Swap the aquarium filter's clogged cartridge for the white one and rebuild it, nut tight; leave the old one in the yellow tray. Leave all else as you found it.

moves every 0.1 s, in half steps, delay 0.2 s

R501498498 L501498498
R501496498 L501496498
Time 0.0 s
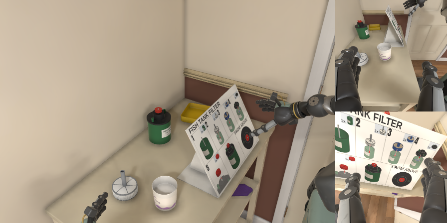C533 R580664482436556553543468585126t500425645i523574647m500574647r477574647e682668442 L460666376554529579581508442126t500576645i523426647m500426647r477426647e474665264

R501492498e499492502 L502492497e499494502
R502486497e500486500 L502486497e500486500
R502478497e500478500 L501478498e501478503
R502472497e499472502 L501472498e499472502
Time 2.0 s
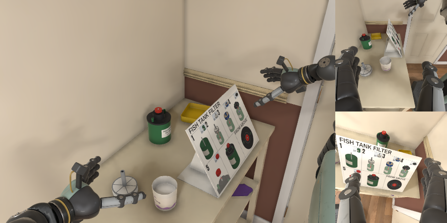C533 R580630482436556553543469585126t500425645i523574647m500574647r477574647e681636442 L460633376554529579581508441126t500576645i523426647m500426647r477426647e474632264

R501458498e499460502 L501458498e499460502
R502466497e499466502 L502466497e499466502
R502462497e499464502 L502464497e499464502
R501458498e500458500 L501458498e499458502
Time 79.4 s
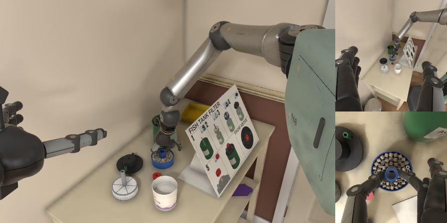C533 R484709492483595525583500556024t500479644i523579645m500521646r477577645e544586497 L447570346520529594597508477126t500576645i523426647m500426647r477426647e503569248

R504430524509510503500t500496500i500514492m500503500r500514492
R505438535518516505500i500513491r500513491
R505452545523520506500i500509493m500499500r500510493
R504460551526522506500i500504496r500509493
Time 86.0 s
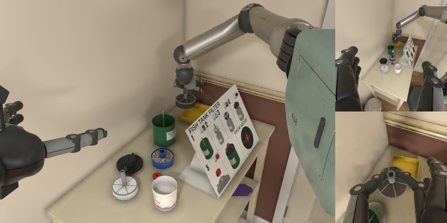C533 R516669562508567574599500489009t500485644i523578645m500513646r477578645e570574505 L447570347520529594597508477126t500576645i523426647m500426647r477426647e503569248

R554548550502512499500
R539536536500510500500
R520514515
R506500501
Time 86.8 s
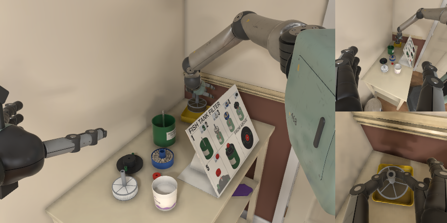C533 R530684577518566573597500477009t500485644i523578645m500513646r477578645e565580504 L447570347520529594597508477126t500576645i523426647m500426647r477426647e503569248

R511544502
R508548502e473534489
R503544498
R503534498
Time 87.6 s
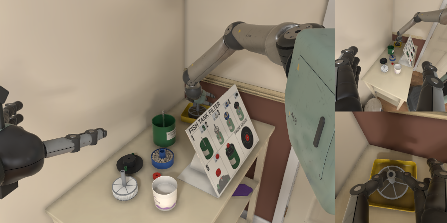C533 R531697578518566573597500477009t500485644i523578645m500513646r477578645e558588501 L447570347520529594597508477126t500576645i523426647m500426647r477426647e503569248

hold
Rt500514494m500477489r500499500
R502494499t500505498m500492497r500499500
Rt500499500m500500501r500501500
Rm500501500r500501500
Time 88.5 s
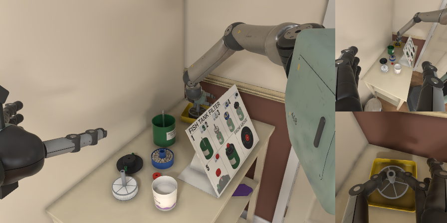C533 R531697577518566573597500477014t500483644i523578645m500515647r477579645e558588501 L447570347520529594597508477126t500576645i523426647m500426647r477426647e503569248

R496434483498496501500t500490500i500515491m500511500r500514492
R486434469497492499500t500492500i500516490m500508500r500516491
R470452446494486499500i500515490r500514490
R458472425493480500500i500512492m500501500r500511492
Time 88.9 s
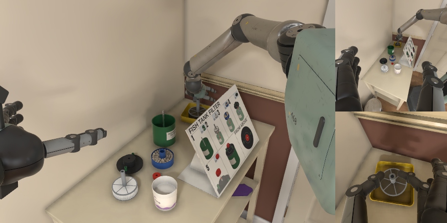C533 R530686575516567573598500479028t500476644i523587640m500522646r477587640e565582504 L447570347520529594597508477126t500576645i523426647m500426647r477426647e503569248

R450482410493476500500i500508494
R447486406493474497500i500505496
R447486406493474497500r500504496
R448486404493472500500
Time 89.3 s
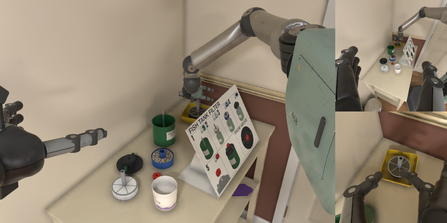C533 R522681561507570571600499492033t500473644i523600631m500525646r477599633e572577505 L447570347520529594597508477126t500576645i523426647m500426647r477426647e503569248

R450486406493472500500
R449486406494474499500r500504496
R447488406496474501500r500504496
R448488407496474501500r500504496
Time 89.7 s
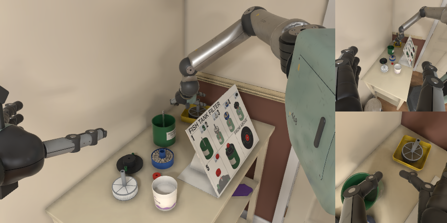C533 R510678541493573568599498513034t500473644i523603629m500525646r477599632e573577506 L447570347520529594597508477126t500576645i523426647m500426647r477426647e503569248

R448488407496472501500e464500493
R448486404498472501500
R448484407499474503500
R449488406498474501500
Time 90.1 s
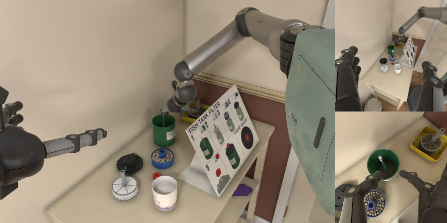C533 R497676520479575563594498533034t500473644i523603629m500525646r477599632e567577505 L447570347520529594597508477126t500576645i523426647m500426647r477426647e503569248

R449488409498472501500
R448488407499472503500
R449488406499474503500e436502478
R448486407501474502500
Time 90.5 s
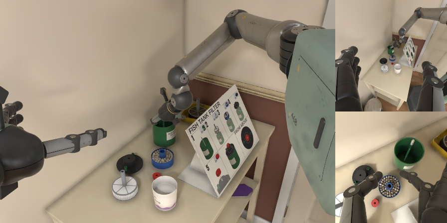C533 R484673498464575556584500554034t500473644i523603629m500525646r477599633e557578503 L447570346520529594597508477126t500576645i523426647m500426647r477426647e503569248

R448486407502472503500r500504496
R448488404503472505500
R449488409503474505500
R448490407503472505500
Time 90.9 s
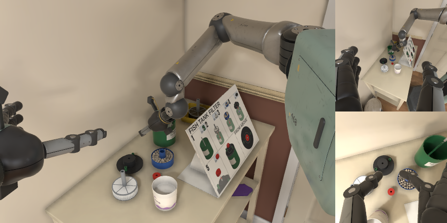C533 R473671479454574549573501569034t500473644i523603629m500525646r477599633e544579498 L447570346520529594597508477126t500576645i523426647m500426647r477426647e503569248

R450504410505470507500r500504496
R454524415505470507500e456510468
R462552431503478505500e453516464
R475572449502488503500r500504496
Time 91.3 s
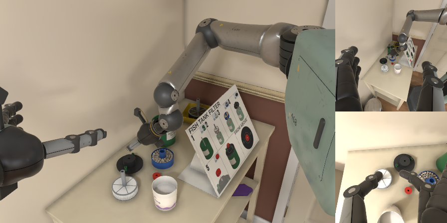C533 R459671457440570539554500584034t500473644i523603629m500525646r477598633e532581491 L447570346520529594597508477126t500576645i523426647m500426647r477426647e503569248

R488578472
R498566490
R502538499r500504496
R503512501
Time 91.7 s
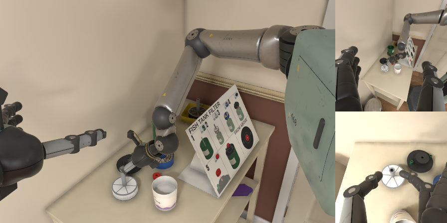C533 R453686447436568535548499588034t500473644i523603629m500525646r477598633e523587483 L447570346520529594597508477126t500576645i523426647m500426647r477426647e503569248

hold
hold
Rr500504496
hold
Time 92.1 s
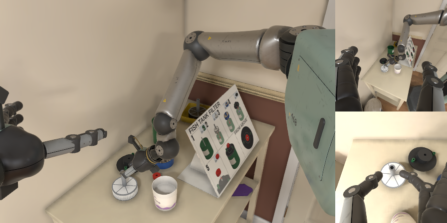C533 R453689447436568535547500588034t500473644i523603629m500525646r477598633e521588481 L447570346520529594597508477126t500576645i523426647m500426647r477426647e504569247

hold
R504500502
Rr500504496
R503498501
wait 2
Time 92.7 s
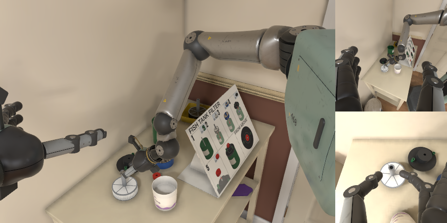C533 R454690447436568535547500588034t500473644i523603629m500525646r477597634e521588481 L447570346520529594597508477126t500576645i523426647m500426647r477426647e504569247

R482500510
R468506520r500504497
R474520515
R490536507
R499538503r500504496
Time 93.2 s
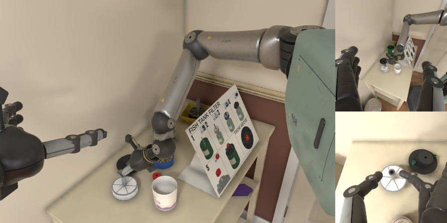C533 R450690449436568535547500588034t500473644i523603629m500525646r477597634e520587481 L447570346520529594597508477126t500576645i523426647m500426647r477426647e504569247

R502528499
R504514499r500504497
R504504499
hold
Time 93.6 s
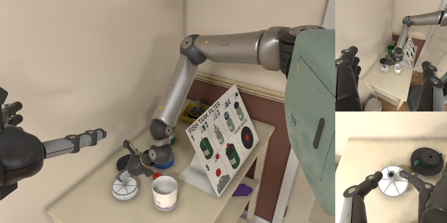C533 R448698450436568535548500588034t500473644i523603629m500525646r477599632e518590478 L447570346520529594597508477126t500576645i523426647m500426647r477426647e504569247

Rr500501499
Rt500501500m500499500
Rt500504500m500496500
hold
Rt500504500m500496500
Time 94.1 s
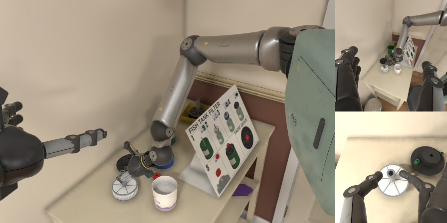C533 R448698450436568535547500588033t500473644i523603629m500524646r477602629e518591477 L447570346520529594597508477126t500576645i523426647m500426647r477426647e504569247

Rt500504500m500496500
Rt500504500m500496500
Rt500504500m500496500
Rt500504500m500496500
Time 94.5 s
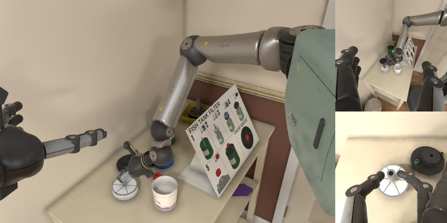C533 R448698450436568535547500588025t500477644i523603629m500520646r477602629e518591477 L447570346520529594597508477126t500576645i523426647m500426647r477426647e504569247

Rt500504501m500496501
Rt500504501m500496501
Rt500504500m500495500
Rm500499500
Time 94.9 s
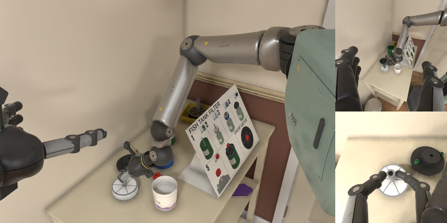C533 R448698450436568535547500588016t500482645i523603629m500516647r477602629e518591477 L447570346520529594597508477126t500576645i523426647m500426647r477426647e504569247

Rt500507497i500498502m500488495r500498502
Rt500515493i500495504m500476488r500494505
R501494502t500520490i500494505m500468482
R502466503i500494505m500470483r500494505
R507438510500502500500t500520491i500494505r500494505
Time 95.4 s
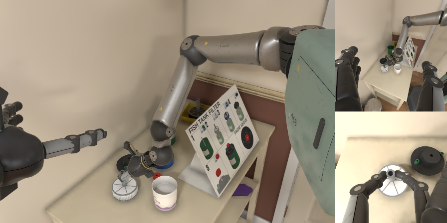C533 R448698450436568535547500588011t500484645i523601631m500513646r477601631e518591477 L447570346520529594597508477126t500576645i523426647m500426647r477426647e504569247

R516428530499512498500i500494505r500494505
R525432551497524495500i500493505r500493505
R532440568497532495500
R539446580497538495500
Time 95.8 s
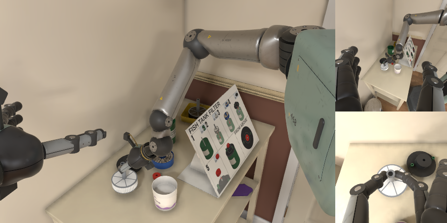C533 R450688453437569537551500586009t500485644i523594636m500512646r477594637e522586483 L447570346520528594597508477126t500576645i523426647m500426647r477426647e504569247

R538450583498538497500i500497502r500498501e517488515
R538450583501538497500i500497502r500497501e510482515
R540450582501538497500e508480509
R540450582502538499500r500496502e503466508
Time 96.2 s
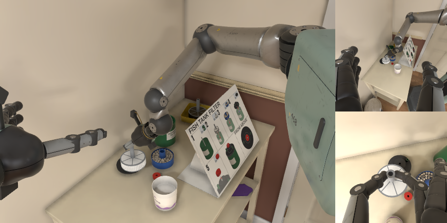C533 R458676470450572549571501571009t500485644i523589640m500512646r477589640e530584489 L447570346520529594597508477126t500576645i523426647m500426647r477426647e503569248

R541448584503540501500r500494503e496450505
R539448585504540499500e487436499
R539450585504538499500r500495502e485424493
R539448585506538501500r500496502e492422491
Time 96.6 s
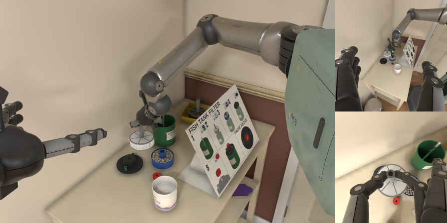C533 R466665488466572560587501549009t500485644i523586642m500512646r477584642e533577492 L447570346520529594597508477126t500576645i523426647m500426647r477426647e504569247

R538452576508534502500e493438490
R532458563508530502500e492452488
R519474538504518499500e490472490
hold
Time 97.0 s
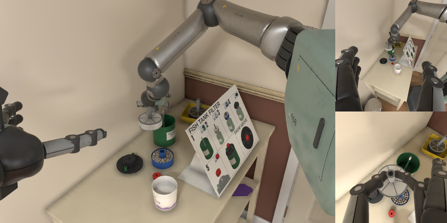C533 R475655506483570570597500524009t500485644i523586642m500512646r477579645e533562492 L447570346520529594597508477126t500576645i523426647m500426647r477426647e503569248

hold
hold
hold
hold
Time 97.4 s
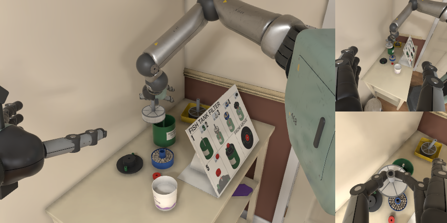C533 R477652511488569572599500516009t500485644i523586642m500512646r477578645e532558491 L447570346520529594597508477126t500576645i523426647m500426647r477426647e504569247

hold
R502498496
hold
R503496498
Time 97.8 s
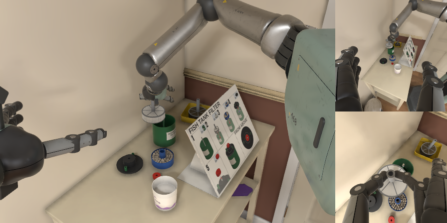C533 R477652511489569572599500516009t500485644i523586642m500512646r477578645e532558491 L447570346520529594597508477126t500576645i523426647m500426647r477426647e504569247

hold
hold
R516500523
R529500548
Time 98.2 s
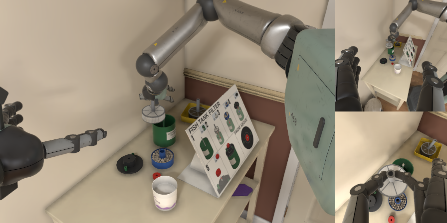C533 R477652511489569572599500516009t500485644i523586642m500512646r477578645e532558491 L447570346520529594597508477126t500576645i523426647m500426647r477426647e504569247

R537500564
R537500564
R531500552e555524527
R521500537e543524519
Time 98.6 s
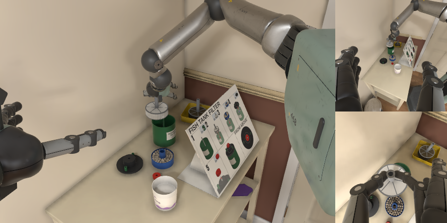C533 R482652519489569572599499516009t500485644i523586642m500512646r477578645e541559496 L447570346520528594597508477126t500576645i523426647m500426647r477426647e504569247

R513504523501500502500e522520511
R509506513e515516507
R506510505e504512502
R504514499e497514499
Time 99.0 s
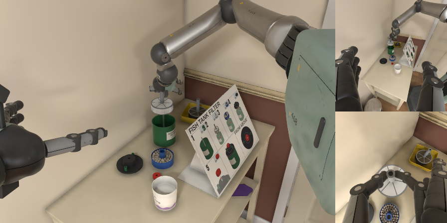C533 R486654529488569572599500516009t500485644i523586642m500512646r477578645e551564501 L447570347520529594597508477126t500576645i523426647m500426647r477426647e503569248

R503514498
R503512498
R502506496
hold
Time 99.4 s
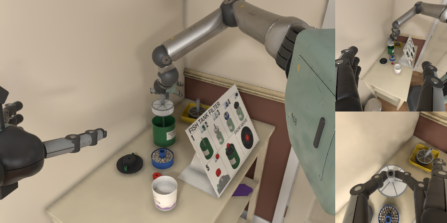C533 R487657530488568572599500516009t500485644i523586642m500512646r477578645e552567502 L447570347520529594597508477126t500576645i523426647m500426647r477426647e503569248

hold
hold
R502522499e492516496
R502548499e484528494
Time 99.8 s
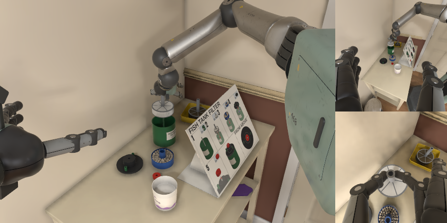C533 R487658530488568572599500516009t500485644i523586642m500512646r477578645e552567501 L447570347520529594597508477126t500576645i523426647m500426647r477426647e503569248

R502558499e479530495
R501556497e481530494
R503556498e479526490
R503558498e480528492
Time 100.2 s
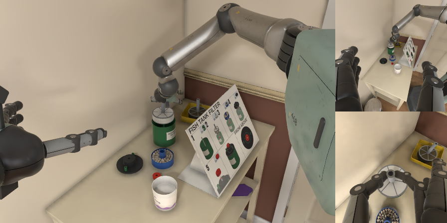C533 R487668530488568572599500516009t500485644i523586642m500512646r477578645e550572501 L447570347520529594597508477126t500576645i523426647m500426647r477426647e503569248

R503556498e483534490
R503558498e482532491
R502558496
R502556496
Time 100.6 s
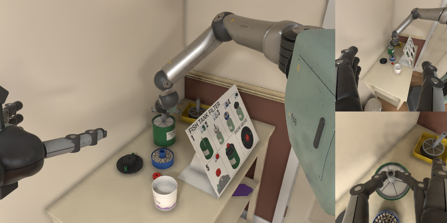C533 R487682530489568572599500516009t500485644i523586642m500512646r477578645e546579499 L447570346520529594597508477126t500576645i523426647m500426647r477426647e503569248

R503548498
R502538499
R503528498
R503518498
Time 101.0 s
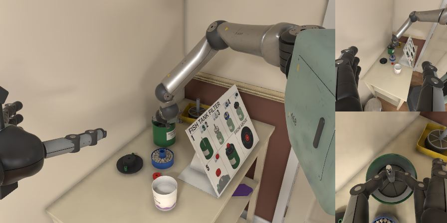C533 R487693530488568572599500516009t500485644i523586642m500512646r477578645e541585496 L447570347520529594597508477126t500576645i523426647m500426647r477426647e503569248

R503508498
hold
hold
Rt500510496m500484494
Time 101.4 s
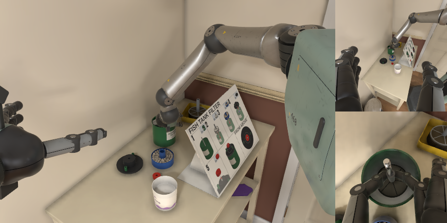C533 R487697530488568572599500516009t500485644i523586642m500512646r477578645e540587495 L447570346520529594597508477126t500576645i523426647m500426647r477426647e503569248

R502496499t500501500m500499500
Rt500499500m500501500
hold
Rt500499499m500500499
R502494499m500500499
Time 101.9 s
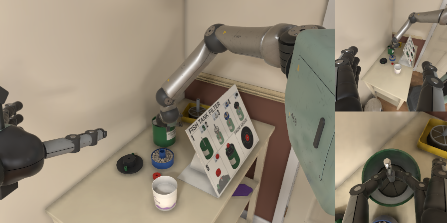C533 R487697530488568572599500516013t500483645i523586642m500514647r477578645e540587495 L447570346520529594597508477126t500576645i523426647m500426647r477426647e503569248

R502474499t500495500i500501499m500505500r500502499
R502452496t500490500i500508494m500510500r500513493
R503448491497498499500t500490500i500509494m500511500r500517490
R502458479493496497500t500494500i500511492m500507500r500517489
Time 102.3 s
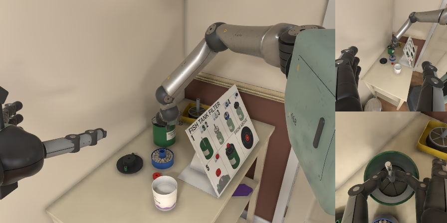C533 R487694530488568572599500516018t500481644i523586642m500517646r477579645e541586495 L447570347520529594597508477126t500576645i523426647m500426647r477426647e503569248

R501474460487490492500i500510492r500513491
R500490444479484488500i500505495r500509493
R499498432475480488500r500506495
R500500427475480488500i500504497
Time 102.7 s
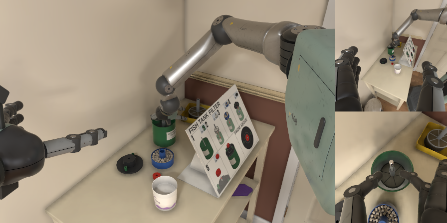C533 R487687523487574566598498522033t500474645i523597634m500525646r477598633e545581498 L447570346520529594597508477126t500576645i523426647m500426647r477426647e503569248

R500500427473478489500r500504497
R501500428473478489500
R501502428474478491500i500504496e504492502
R500504430474476494500i500504496r500501499e502490499
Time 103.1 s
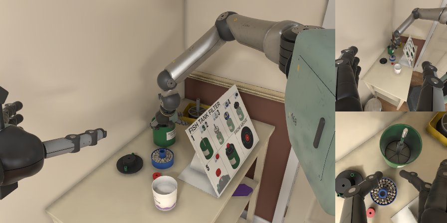C533 R486687507485586548592495538033t500474645i523598633m500525646r477601631e549579500 L447570346520529594597508477126t500576645i523426647m500426647r477426647e503569248

R501512441477478494500e500494500
R501522453479482495500i500502498e496504498
R502536467488490496500e487516495
R502544482e480520492
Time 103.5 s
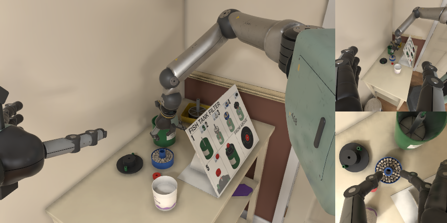C533 R486690493483594529584499554033t500474645i523599633m500525646r477603629e551577501 L447570346520529594597508477126t500576645i523426647m500426647r477426647e503569248

R503530491e483514493
Ri500505495e493504497
hold
hold
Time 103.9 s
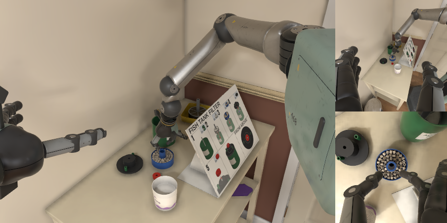C533 R486697490484595525583499556033t500474645i523597634m500525646r477603629e548580500 L447570347520529594597508477126t500576645i523426647m500426647r477426647e503569248

hold
hold
R496516508t500499500m500501500
R492534513
